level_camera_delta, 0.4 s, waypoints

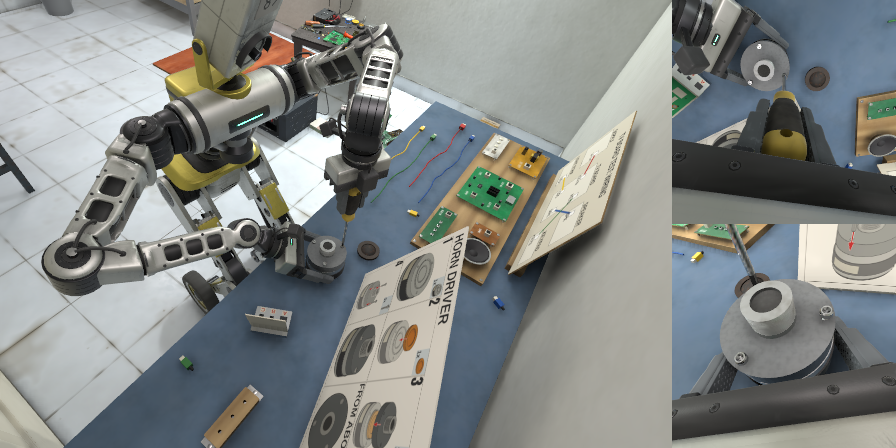R 49 733 494, 86 50 7, 8 0 -100, 92. L 85 546 507, 0 100 0, 88 0 48, 32. Base. Camera 1538, 8 77 64, 99 -10 0

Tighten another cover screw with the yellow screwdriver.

R500500501500500500496 L499502501500613500485 B500500500
